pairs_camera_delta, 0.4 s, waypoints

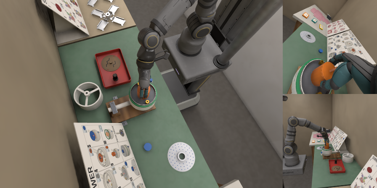R 12 -21 693, -5 38 92, -15 91 -38, 46, tips 10 11 104, 22 69 105, 7 70 105. Base. Camera 804, 5 -38 -92

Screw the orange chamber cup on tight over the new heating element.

position x=-1 y=+0 z=+0 rotation rx=+0.4 ry=-2.9 rz=-6.9 grip=-15 thumb thumb_x=+8 thumb_y=+25 thumb_z=-5 index index_x=-3 index_y=-13 index_z=-2 middle middle_x=-1 middle_y=-13 middle_z=-3 | base forward=+0 left=+0 turn_left=+0.0
